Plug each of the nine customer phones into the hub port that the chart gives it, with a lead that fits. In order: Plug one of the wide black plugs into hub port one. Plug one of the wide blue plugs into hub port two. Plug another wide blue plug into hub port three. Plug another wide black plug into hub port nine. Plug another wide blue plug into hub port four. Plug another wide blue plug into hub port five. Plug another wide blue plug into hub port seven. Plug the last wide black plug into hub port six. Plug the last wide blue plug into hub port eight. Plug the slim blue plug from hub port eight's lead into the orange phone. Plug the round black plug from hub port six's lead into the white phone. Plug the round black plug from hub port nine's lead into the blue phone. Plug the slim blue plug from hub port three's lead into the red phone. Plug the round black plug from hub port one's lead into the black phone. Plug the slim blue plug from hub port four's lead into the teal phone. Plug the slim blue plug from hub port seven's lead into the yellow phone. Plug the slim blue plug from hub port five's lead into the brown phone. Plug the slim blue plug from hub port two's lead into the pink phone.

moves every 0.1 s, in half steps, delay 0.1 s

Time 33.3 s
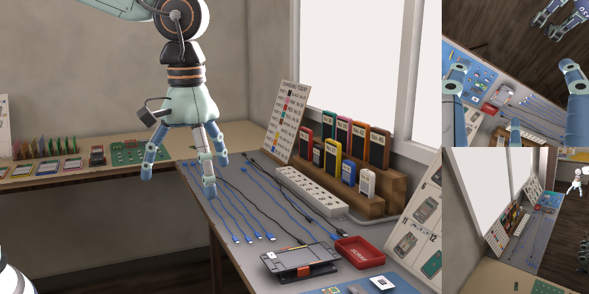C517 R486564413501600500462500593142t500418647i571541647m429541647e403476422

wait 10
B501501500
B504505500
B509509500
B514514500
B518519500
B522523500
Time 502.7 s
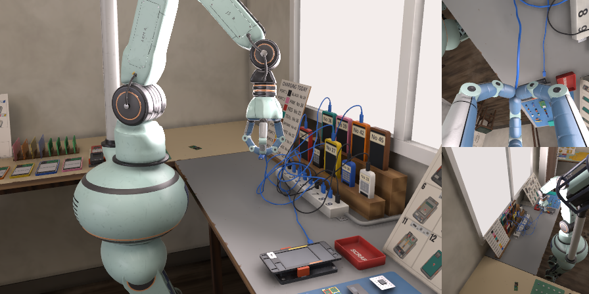C517 R526585500496598483581493442002t500491632i506505632m491505629e468466536

R545486517507462501500
R544486515507464501500
R544488515508464498500
R543488516508462498500
R543486516507462501500
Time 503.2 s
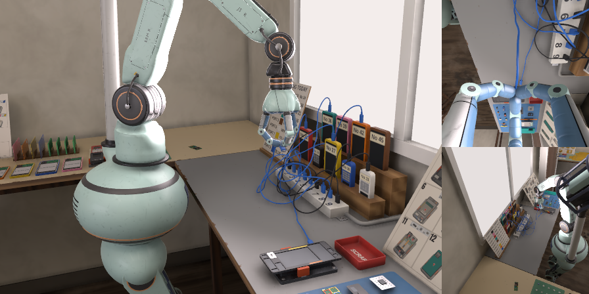C517 R538582505501599488597496475002t500491632i506505632m491505629e472467535

R544486515507464501500
R544486515507464501500
R544488515507464501500
R543488516506462503500
R543488516505462504500
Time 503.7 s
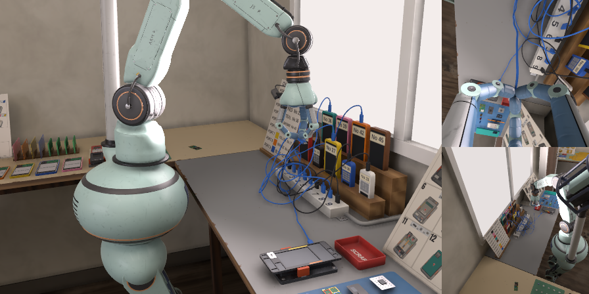C517 R550578510502600495600498510002t500491632i506505632m491505629e477470534

R542490514503462505500
R540492515503464505500
R542492514503464505500
R542492514503462505500
R540492515503462505500
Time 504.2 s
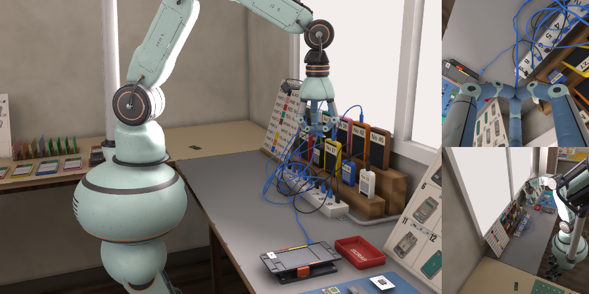C517 R562575514498600498590503544002t500491632i506505632m491505629e486474534

R540492515503464505500
R539492513503464505500
R539492513503464505500
R540492515501464506500
R540490515501462506500
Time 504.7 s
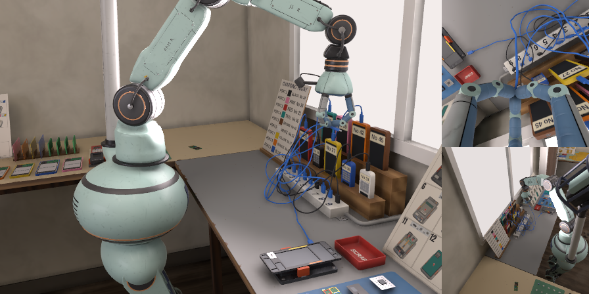C517 R572573518493600499568506573002t500491632i506505632m491505629e495480534

R540492515503464505500
R540492515504464507500
R542492514504464507500
R543494516503464505500
R546502518502468504500
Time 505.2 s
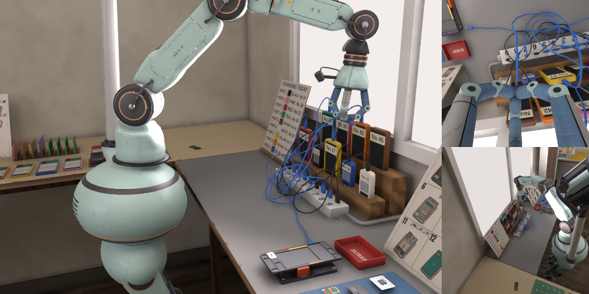C517 R583571522487599497538508592002t500491632i506505632m491505629e506490535

R556512520500476504500
R558524519500486504500
R549536515501494502500t500504498i494495496m501499500
R538534511501498497500t500505497i494494494m502499499
R530518509501500493500t500504498i494495495m502499500
